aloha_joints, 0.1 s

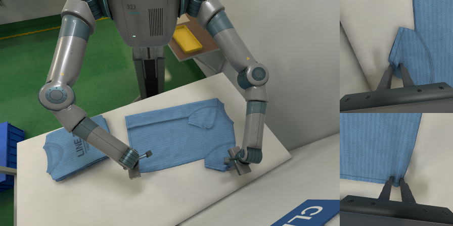R joints 75 18 -113 67 87 -59 -45, 675 -133 15, 0 0 -100, 99 13 0, 26. L joints 68 32 -97 46 89 -64 -66, 729 385 15, 1 0 -100, -99 -13 0, 27. Torso joints 854. Base. Camera 838 -14 921, -48 11 -87, 14 99 5
[1.190, 0.552, -1.685, 0.805, 1.549, -1.110, -1.161, 0.21, 1.314, 0.310, -1.980, 1.165, 1.516, -1.031, -0.782, 0.21, 0.854, 0.000, 0.000, 0.000]

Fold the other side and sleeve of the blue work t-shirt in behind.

[1.190, 0.559, -1.692, 0.829, 1.538, -1.111, -1.140, 0.17, 1.315, 0.314, -1.991, 1.182, 1.512, -1.023, -0.767, 0.17, 0.854, 0.000, 0.000, 0.000]
